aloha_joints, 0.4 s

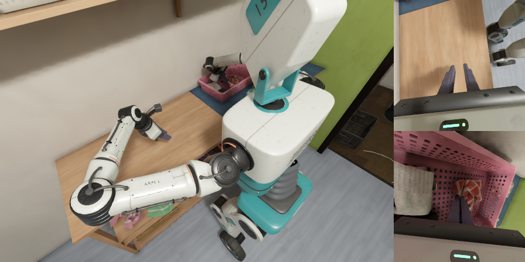R joints 93 23 -119 48 -103 87 28, 616 -424 35, 0 -61 -79, -1 -79 61, 3. L joints 123 69 -120 116 116 -64 -54, 423 218 141, 11 -43 -89, -99 3 -14, 24. Torso joints 300. Base. Camera -118 419 773, 54 -38 -75, -66 -75 -9
[2.150, 1.197, -2.090, 2.024, 2.024, -1.118, -0.934, 0.19, 1.620, 0.407, -2.085, 0.831, -1.795, 1.518, 0.483, 0.02, 0.300, 0.000, 0.000, 0.000]

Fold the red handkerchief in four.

[2.152, 1.199, -2.089, 2.028, 2.022, -1.119, -0.931, 0.19, 1.667, 0.466, -2.067, 0.890, -1.780, 1.525, 0.466, 0.00, 0.301, 0.000, 0.000, 0.000]
